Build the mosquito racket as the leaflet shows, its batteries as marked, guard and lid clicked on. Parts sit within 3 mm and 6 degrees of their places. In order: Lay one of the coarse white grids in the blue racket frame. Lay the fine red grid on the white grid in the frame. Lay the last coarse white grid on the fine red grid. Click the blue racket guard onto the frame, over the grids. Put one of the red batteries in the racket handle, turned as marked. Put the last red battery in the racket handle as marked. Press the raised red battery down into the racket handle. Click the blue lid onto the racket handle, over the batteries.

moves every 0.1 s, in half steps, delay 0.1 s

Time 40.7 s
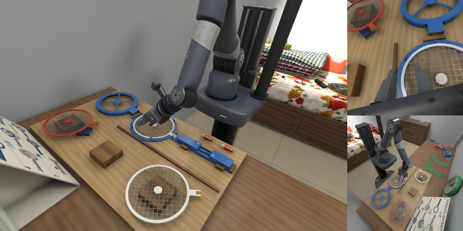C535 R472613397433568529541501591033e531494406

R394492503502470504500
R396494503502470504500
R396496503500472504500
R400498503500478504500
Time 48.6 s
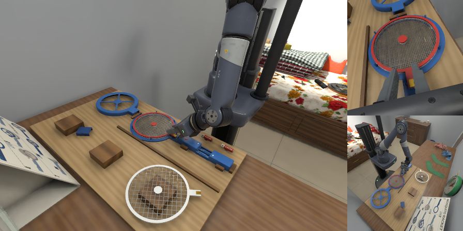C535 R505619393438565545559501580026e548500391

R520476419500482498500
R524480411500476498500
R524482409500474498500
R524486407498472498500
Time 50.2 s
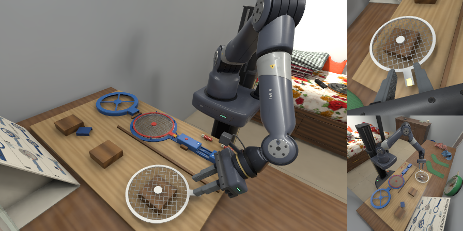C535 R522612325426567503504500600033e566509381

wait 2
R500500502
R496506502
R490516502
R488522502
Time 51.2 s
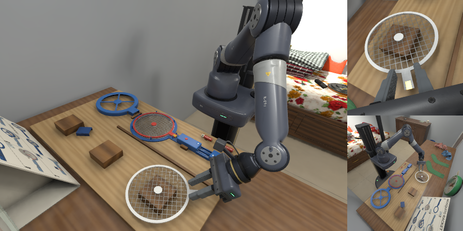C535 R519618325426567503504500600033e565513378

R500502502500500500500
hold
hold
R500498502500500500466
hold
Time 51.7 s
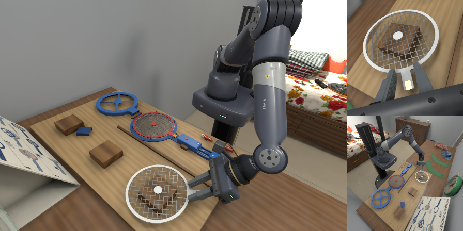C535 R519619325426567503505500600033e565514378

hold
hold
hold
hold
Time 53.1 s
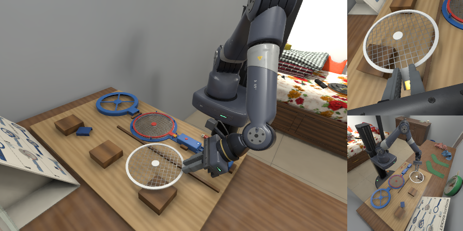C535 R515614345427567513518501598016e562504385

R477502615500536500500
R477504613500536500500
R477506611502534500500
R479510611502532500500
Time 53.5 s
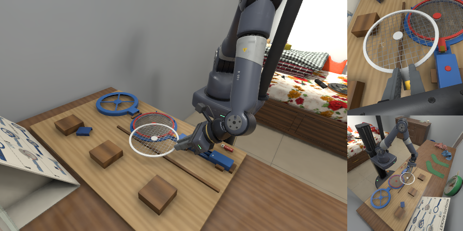C535 R510615369433567531543501590016e557500390

R479512607500528500500
R481514599500522500500
R486516578500514500500
R489516556500508500500
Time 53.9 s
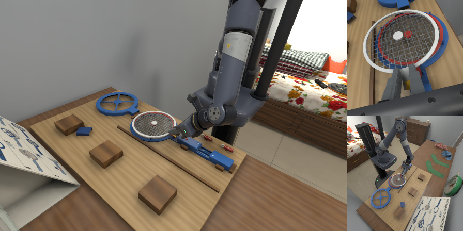C535 R506617389440567542558500582016e550498393

R495510528
R498504510502502500500
hold
hold
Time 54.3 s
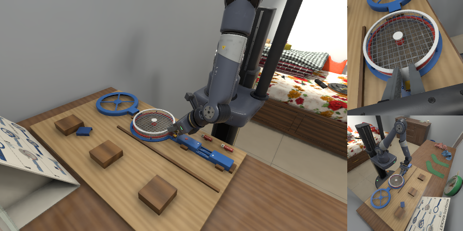C535 R505620396441567545561500579016e547498393

R498504500
R498510500498500500500
R498512500
R500510500
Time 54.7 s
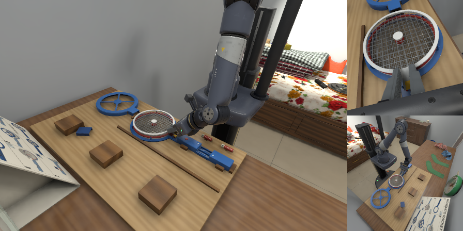C535 R505621396441567545561500579016e547499392

R500510502
R500508502500500500510
R500504502
hold
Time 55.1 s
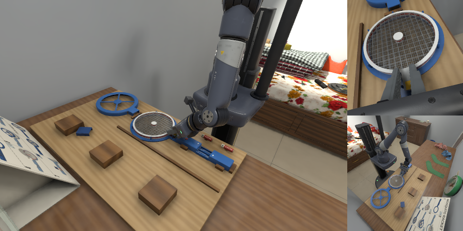C535 R505623396441567545561500579018e546501391

hold
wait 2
R500492502
R496484504
R482476516
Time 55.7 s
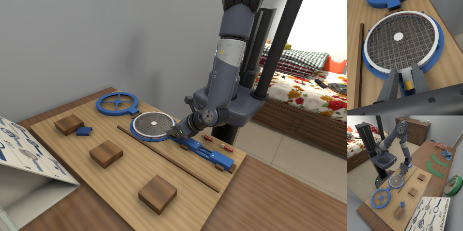C535 R505622396441567545561500579026e546501391

R465472531500500502529
R445476545
R431480556
R424484562
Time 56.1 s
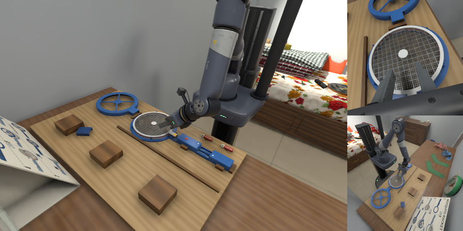C535 R497618402441567545561501579040e542496397

R424488562502498502500
R422490562
R422492562502500502500
R426494562502500504500
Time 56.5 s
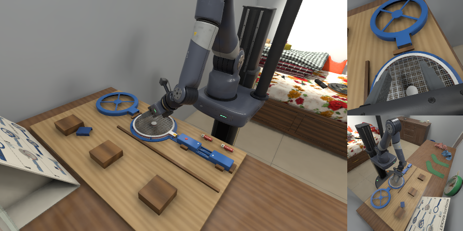C535 R480615415440566545561501579055e530494407

R424496562
R424496560502498502500
R422498560502498502500
R424500560
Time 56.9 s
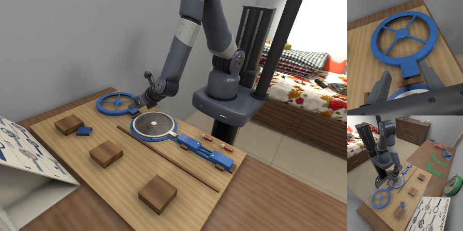C535 R461614430439565546560500580055e519494417

R422500562502500504500
R426502558
R431506554
R445510543
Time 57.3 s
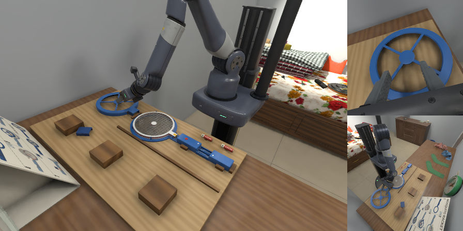C535 R445615444438563547560500580055e510497427

R463512529
R482508514
hold
hold
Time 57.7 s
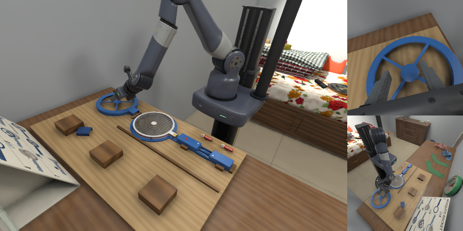C535 R438617449438563547560500580055e504500432

hold
R500498500
R500500502
R498510506
R494520510502502502500
R492522512
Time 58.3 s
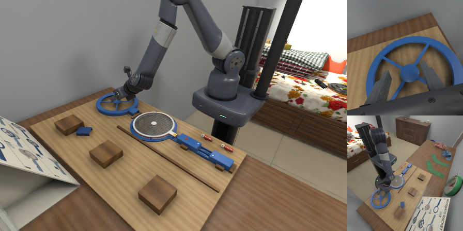C535 R438618450438563547560500580055e503501432

R494520510
R498516506
R500512502
hold
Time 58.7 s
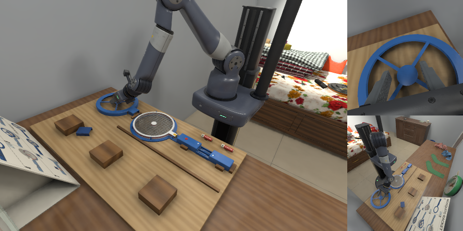C535 R436622451438562548561500579055e500505432

hold
R502500500500500502460
R502500500500500500460
R502500500500500500460
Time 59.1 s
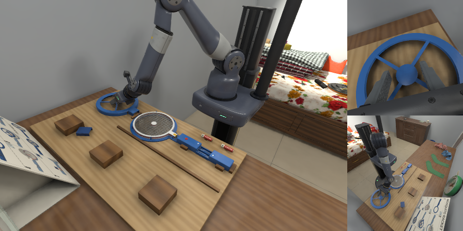C535 R436623452438562548561500579052e499506432

R500498502500500500460
R500498502500500500490
R500498500500500500490
R502498500500500500490
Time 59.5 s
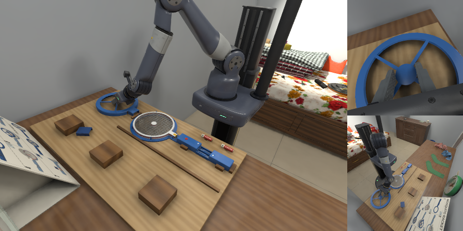C535 R436623452438562548561500579038e499506432

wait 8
R502500500
hold
hold
R502486500
R504472498
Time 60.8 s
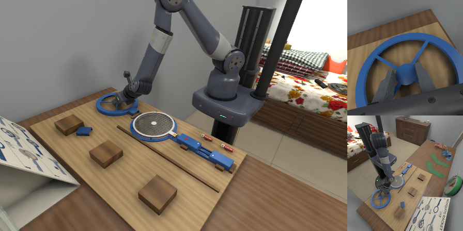C535 R436623451438562548561500579038e499506432

R516462490
R533460477
R553464459
R571472444
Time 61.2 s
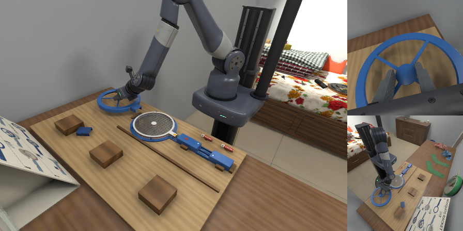C535 R441615448438562548561500579038e505500431

R578482440
R580488438
R580494436
R580498436
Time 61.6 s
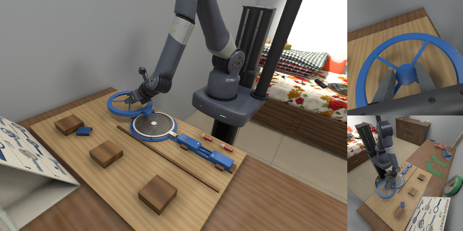C535 R458611434438562548561500579038e516494422

R578502436
R578504438498500498500
R576508438
R571512444
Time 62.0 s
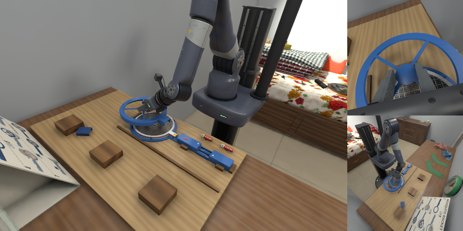C535 R475612419438562547561500579038e527493411

R555518455
R535518471
R518512486
hold
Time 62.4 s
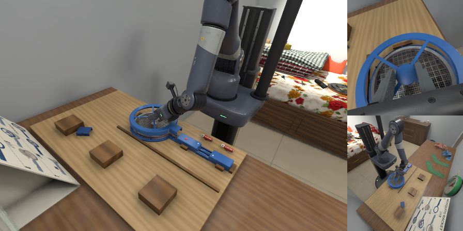C535 R486615411438563547561500579038e534496402

hold
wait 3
R498500502
hold
hold
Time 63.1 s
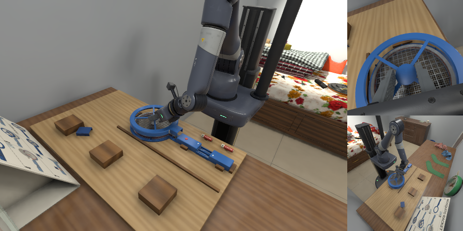C535 R486616410438563547561500579038e534496401

hold
R498506502500502498500
R496512504
R496516504
R500516502
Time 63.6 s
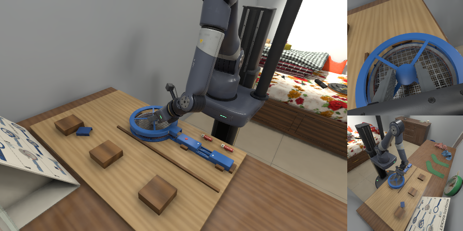C535 R485617411439563548562500579038e533498401

R502516502
R500514500
R500510500
R500508502
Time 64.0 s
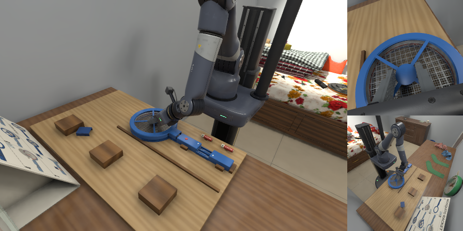C535 R485621411439563548562500579038e531500398

hold
hold
hold
R500504502
R500508502
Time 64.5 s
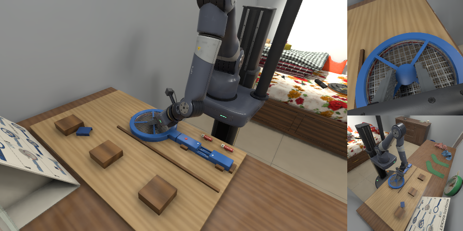C535 R485622411439563548562500579038e531501398

R500512502
R500516502
R500518502
hold
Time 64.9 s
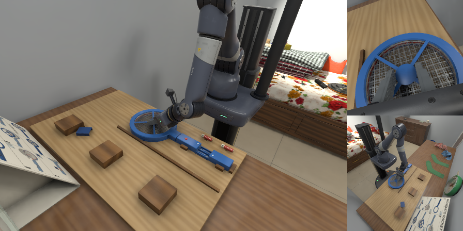C535 R485622411438562548562500579038e531502397

R500518502
hold
hold
R500510502
R500504502498500494511
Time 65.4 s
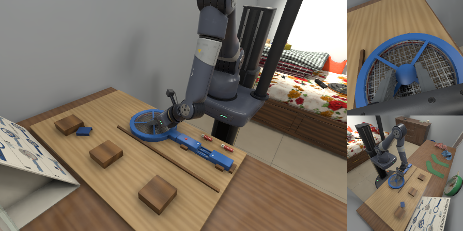C535 R485622411438561549562500579038e531503396

R500502502
hold
hold
R500498502
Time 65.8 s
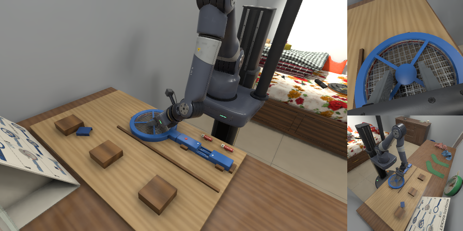C535 R485622411439563548562499579049e531502397

R500490502
R504480500
R520472495
R540472489498500500489
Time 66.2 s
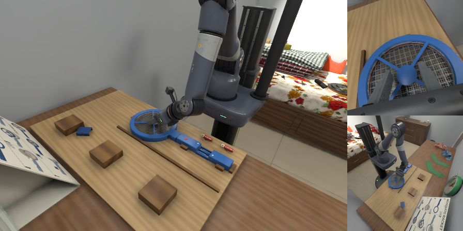C535 R486620411439563548562499579049e532500399

R563476480498498498500
R579482476498496498500
R589488474498496496500
R589494474498496496500
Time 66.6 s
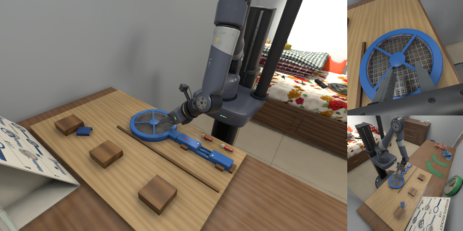C535 R501615405439565546560500580038e543495399

R589498472498496496500
R591500472498496496500
R589504472496496496500
R587506474496498496500
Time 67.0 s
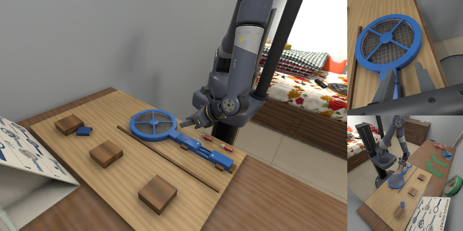C535 R521614399439567542557500582038e558493397

R585508474498498496500
R579512476498498496500
R560516482
R538518489500500498500
